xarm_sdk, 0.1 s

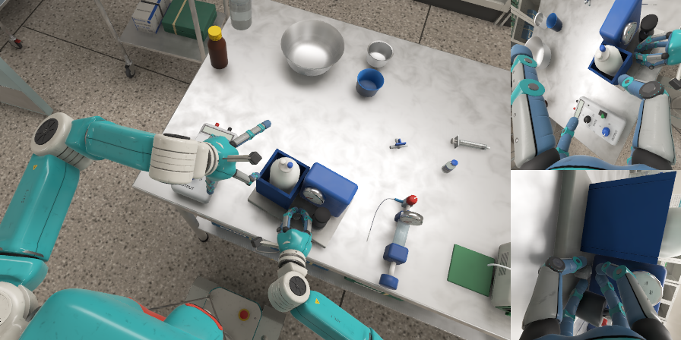R 457 -108 52, 90 19 -40, 42 -63 65, 21, tips 0 -26 123, 9 0 123, 0 8 123, -27 0 123. L 464 43 253, 50 -27 -82, -46 -89 0, 84, tips 0 49 123, 96 0 109, 0 -49 123, -96 0 109. Camera 201 -106 929, 35 15 -93, 38 -92 -1
right.set_servo_cartesian([456.8, -107.6, 51.9, 121.9, -40.3, 79.8])
right.set_gripper_position(145)
right.move_thumb(0.0, -26.4, 123.1)
right.move_index(9.1, 0.0, 123.3)
right.move_middle(0.0, 8.5, 123.4)
right.move_ring(-26.6, 0.0, 122.8)
left.set_servo_cartesian([464.1, 43.4, 253.0, 179.8, -34.6, -27.6])
left.set_gripper_position(569)
left.move_thumb(0.0, 48.9, 123.0)
left.move_index(96.1, 0.0, 108.7)
left.move_middle(0.0, -48.9, 123.2)
left.move_ring(-96.1, 0.0, 108.7)

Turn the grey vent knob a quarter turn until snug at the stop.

right.set_servo_cartesian([457.2, -106.9, 51.5, 121.9, -40.3, 78.3])
right.move_thumb(0.0, -26.3, 123.0)
right.move_index(8.8, 0.0, 123.2)
right.move_middle(0.0, 8.6, 123.4)
right.move_ring(-26.7, 0.0, 122.7)
left.set_servo_cartesian([464.2, 43.5, 252.9, 179.8, -34.6, -27.6])
left.set_gripper_position(572)
left.move_thumb(0.0, 48.7, 123.0)
left.move_index(96.2, 0.0, 109.0)
left.move_middle(0.0, -49.3, 123.1)
left.move_ring(-96.2, 0.0, 108.9)
